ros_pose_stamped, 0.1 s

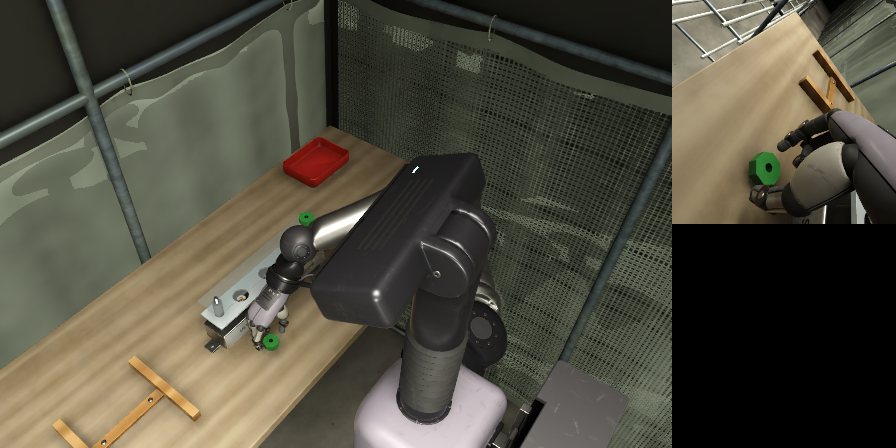R 406 -71 29, 0 0 -100, 12 99 0, 27, tips 12 12 104, 13 66 106, 6 36 62, -8 34 55. Base. Camera -95 355 977, 44 -55 -71, -79 -62 -1
pose: {position: {x: 0.4063, y: -0.0713, z: 0.0294}, orientation: {x: 0.062, y: 0.998, z: 0.000, w: 0.001}}
gripper: {position: 0.0268}
thumb: {thumb_x: 0.0123, thumb_y: 0.0119, thumb_z: 0.1043}
index: {index_x: 0.0131, index_y: 0.0663, index_z: 0.1055}
middle: {middle_x: 0.0057, middle_y: 0.0363, middle_z: 0.0619}
ring: {ring_x: -0.0085, ring_y: 0.0336, ring_z: 0.0548}
base: {forward: 0.0000, left: 0.0000, turn_left: 0.000}

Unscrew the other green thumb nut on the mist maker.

pose: {position: {x: 0.4058, y: -0.0891, z: 0.0695}, orientation: {x: 0.249, y: 0.969, z: 0.000, w: 0.000}}
thumb: {thumb_x: 0.0124, thumb_y: 0.0117, thumb_z: 0.1043}
index: {index_x: 0.0132, index_y: 0.0665, index_z: 0.1055}
middle: {middle_x: 0.0057, middle_y: 0.0361, middle_z: 0.0625}
ring: {ring_x: -0.0085, ring_y: 0.0337, ring_z: 0.0555}
base: {forward: -0.0002, left: 0.0000, turn_left: 0.000}
